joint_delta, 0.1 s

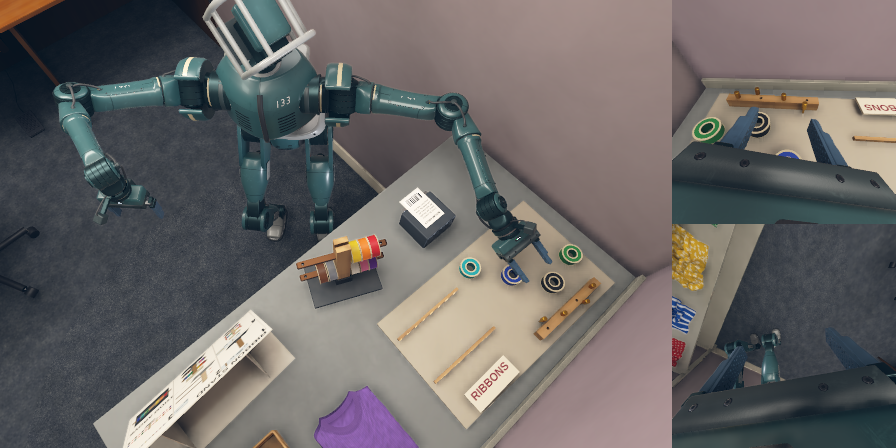R joints 127 60 -110 101 -71 98 -141, 432 -319 162, 0 0 -100, 0 -100 0, 110. L joints 119 82 -126 68 -134 37 46, 520 765 129, 62 64 -45, 63 -75 -20, 69. Torso joints 350. Base. Camera 935 273 1274, -41 -4 -91, -6 100 -1

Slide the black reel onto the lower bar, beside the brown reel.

L417453490360624391496500 B500500500
